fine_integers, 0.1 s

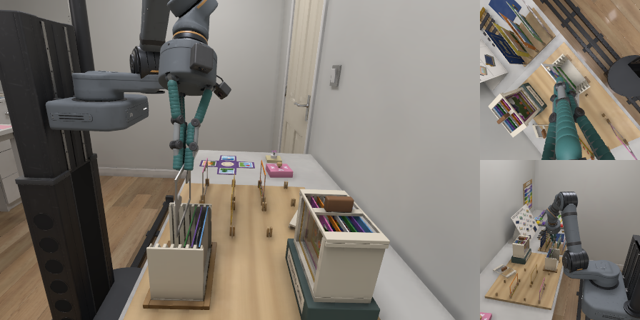R 389 -419 244, -1 -45 -89, -100 1 0, 6. Base. Camera 472 -834 398, 3 94 -33, 100 -2 4
38923,-41874,24373,19506,-19747,4589,565,0,0,0

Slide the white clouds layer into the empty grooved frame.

38750,-41992,24228,19451,-19701,4754,21,0,8,0
